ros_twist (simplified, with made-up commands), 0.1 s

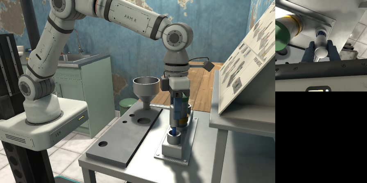R 677 -30 155, 0 0 -100, 42 -91 0, 29. Camera 774 -539 417, -37 86 -35, 92 38 -4

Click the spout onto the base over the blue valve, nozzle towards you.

twist: {linear: {x: 0.007, y: 0.002, z: -0.018}, angular: {x: 0.00, y: 0.00, z: 0.00}}
gripper: {position: 0.000}
